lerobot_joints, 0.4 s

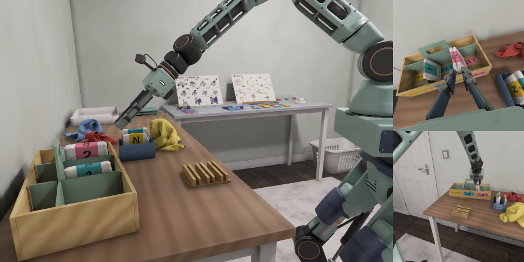R joints 15 43 24 92 37 9 -66, 749 112 175, 63 34 -70, 47 -88 0, 20. Torso joints 352. Base. Camera 442 838 328, 13 -96 -24, -99 -13 -2
{"j1.pos": 15.1, "j2.pos": 42.9, "j3.pos": 24.3, "j4.pos": 91.7, "j5.pos": 37.2, "j6.pos": 9.1, "j7.pos": -66.1, "grip.pos": 14, "t1.pos": 352.4, "forward.pos": 0.0, "left.pos": 0.0, "turn_left.pos": 0.0}

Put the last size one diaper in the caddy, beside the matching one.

{"j1.pos": 27.9, "j2.pos": 43.3, "j3.pos": 28.5, "j4.pos": 92.0, "j5.pos": 34.8, "j6.pos": 13.3, "j7.pos": -71.2, "grip.pos": 14, "t1.pos": 352.4, "forward.pos": 0.2, "left.pos": -0.1, "turn_left.pos": 0.0}
